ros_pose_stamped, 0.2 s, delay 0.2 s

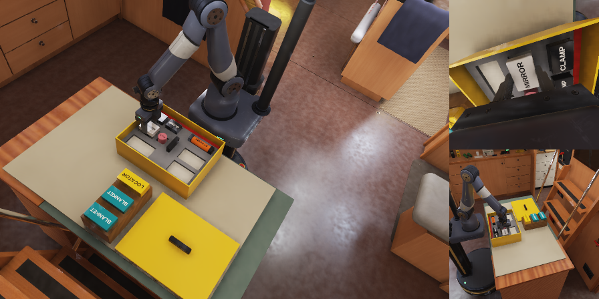R 343 -163 118, 0 1 -100, -100 -1 0, 47. Base. Camera 985 354 1191, -56 -16 -81, -52 83 19
pose: {position: {x: 0.3433, y: -0.1627, z: 0.1182}, orientation: {x: -0.711, y: 0.703, z: 0.001, w: 0.003}}
gripper: {position: 0.0472}
base: {forward: 0.0000, left: 0.0000, turn_left: 0.000}

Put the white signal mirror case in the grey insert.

pose: {position: {x: 0.3434, y: -0.1643, z: 0.1164}, orientation: {x: -0.711, y: 0.703, z: 0.001, w: 0.003}}
gripper: {position: 0.0411}
base: {forward: 0.0000, left: 0.0001, turn_left: 0.000}
